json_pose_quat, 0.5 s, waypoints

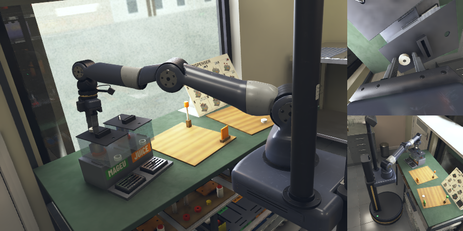R 646 383 220, 0 11 -99, -100 2 0, 40. Base. Camera -348 717 620, 75 -55 -37, -62 -77 -13
{"arm": {"position": [0.646, 0.383, 0.220], "rotation": [0.040, -0.698, 0.714, 0.039], "gripper": 0.040}, "base": [0.000, 0.000, 0.000]}

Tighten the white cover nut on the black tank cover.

{"arm": {"position": [0.642, 0.361, 0.220], "rotation": [0.045, -0.698, 0.714, 0.045]}, "base": [0.004, 0.020, 0.000]}
